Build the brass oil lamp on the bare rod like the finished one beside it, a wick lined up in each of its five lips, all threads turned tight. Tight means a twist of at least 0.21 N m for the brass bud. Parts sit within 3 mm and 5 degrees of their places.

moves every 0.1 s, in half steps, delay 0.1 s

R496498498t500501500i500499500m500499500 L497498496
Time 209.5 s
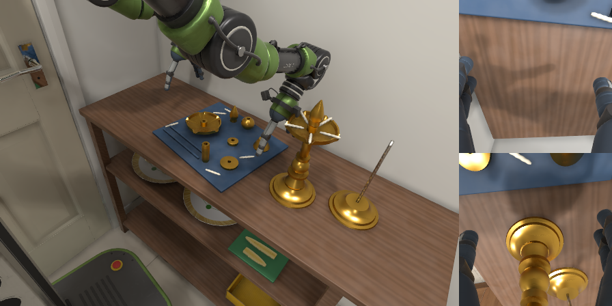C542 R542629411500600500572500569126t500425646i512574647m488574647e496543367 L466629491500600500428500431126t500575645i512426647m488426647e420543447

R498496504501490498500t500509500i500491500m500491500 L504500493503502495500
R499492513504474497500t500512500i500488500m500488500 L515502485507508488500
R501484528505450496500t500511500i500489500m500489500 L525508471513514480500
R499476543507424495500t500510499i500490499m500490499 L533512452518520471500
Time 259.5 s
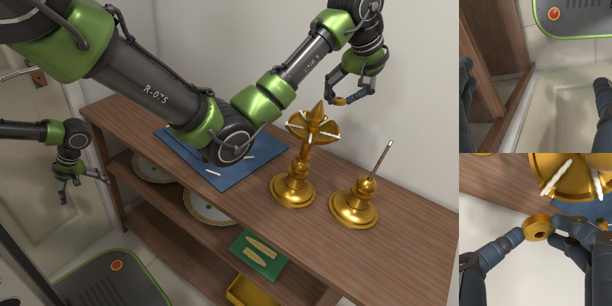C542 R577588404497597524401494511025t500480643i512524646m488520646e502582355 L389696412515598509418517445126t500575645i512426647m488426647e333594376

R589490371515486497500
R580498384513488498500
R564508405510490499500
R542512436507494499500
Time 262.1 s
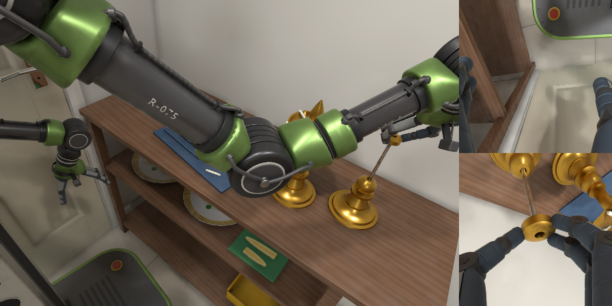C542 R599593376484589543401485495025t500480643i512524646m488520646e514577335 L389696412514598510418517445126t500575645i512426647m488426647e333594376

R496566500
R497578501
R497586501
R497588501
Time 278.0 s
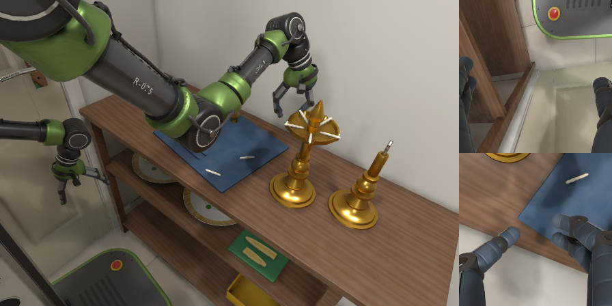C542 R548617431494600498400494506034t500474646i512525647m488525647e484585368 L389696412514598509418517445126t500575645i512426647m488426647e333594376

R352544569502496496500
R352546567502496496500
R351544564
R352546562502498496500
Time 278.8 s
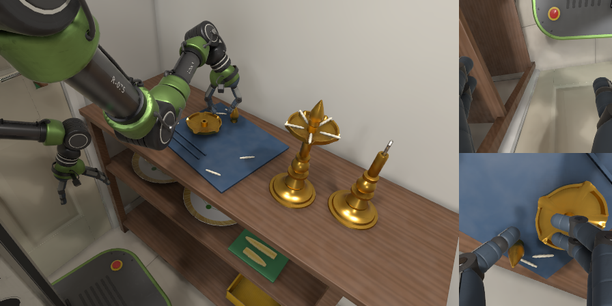C542 R499633454499600499400499503034t500474646i512525647m488525647e461590372 L389696412515598509418517445126t500575645i512426647m488426647e333594376

R446532523
hold
hold
hold
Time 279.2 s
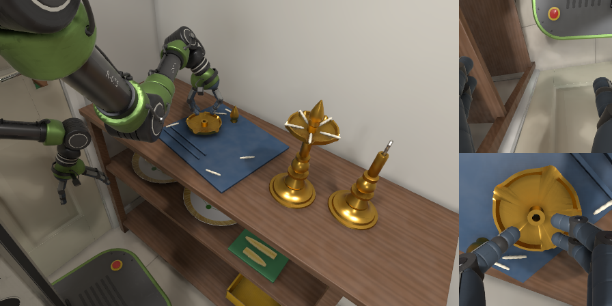C542 R487639460501600500400501503034t500474646i512525647m488525647e456589375 L389696413515598509418517445126t500575645i512426647m488426647e333594376

hold
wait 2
R503498495
hold
hold
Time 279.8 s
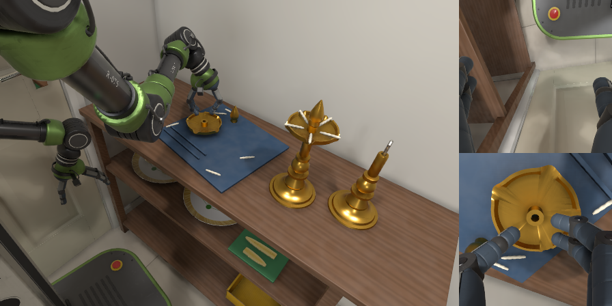C542 R487639459500600500400500503034t500474646i512525647m488525647e456589375 L389696412515598509418517445126t500575645i512426647m488426647e333594376

hold
hold
R499516497
R499532497
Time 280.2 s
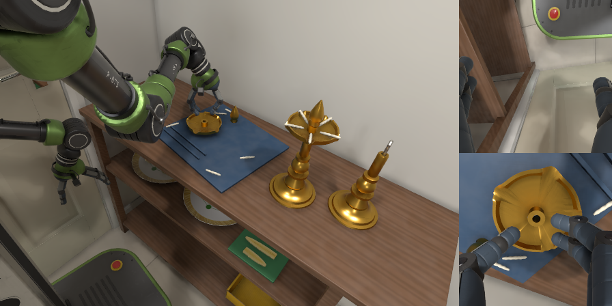C542 R487639459500600500400500503034t500474646i512525647m488525647e456589374 L389696412515598509418517445126t500575645i512426647m488426647e333594376

R499548497
R501550498
R499544497
R499534497
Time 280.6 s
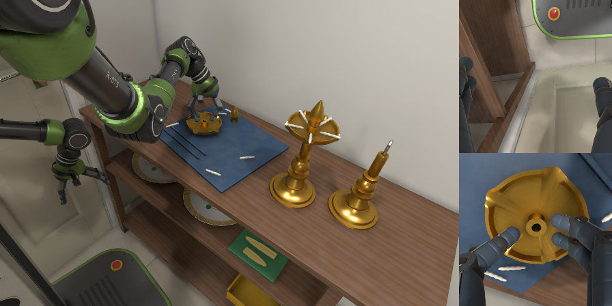C542 R487646459500600500400500503034t500474646i512525647m488525647e456589374 L389696412515598509418517445126t500575645i512426647m488426647e333594376

R499520497
hold
hold
hold
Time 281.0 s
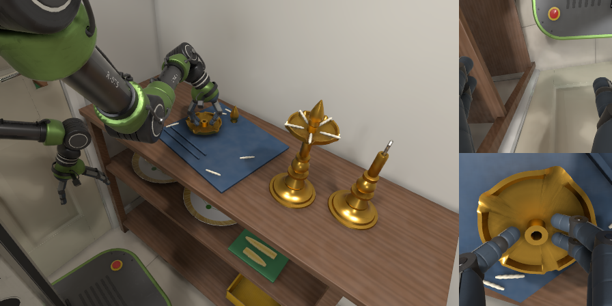C542 R487650459500600500400500503034t500474646i512525647m488525647e456589374 L389696412515598509418517445126t500575645i512426647m488426647e333594376

R499500497500498500500t500504500i500496500m500496500
Rt500505500i500495500m500495500
Rt500505500i500495500
Rt500505500i500495500m500495500
R501498498t500505500i500495500m500495500
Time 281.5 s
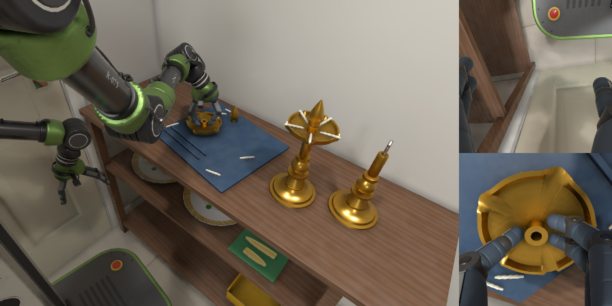C542 R487650459500600500400500502024t500479646i512520647m488521646e456589374 L389696412515598509418517445126t500575645i512426647m488426647e333594376

Rt500505500i500495500m500495500
Rt500500499i500495500m500495500
Rt500499500i500495500m500500499
R499498497500498500500t500507497i500496498m500495498
Rt500520492i500488495m500487495
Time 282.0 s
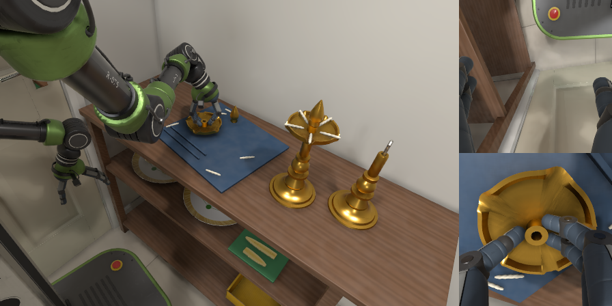C542 R487650459500600500400500502018t500480646i512515647m488517647e456589374 L389696412515598509418517445126t500575645i512426647m488426647e333594376

Rt500524489i500485493m500484494
R499496497t500522490m500484494
R499480497
R505462496
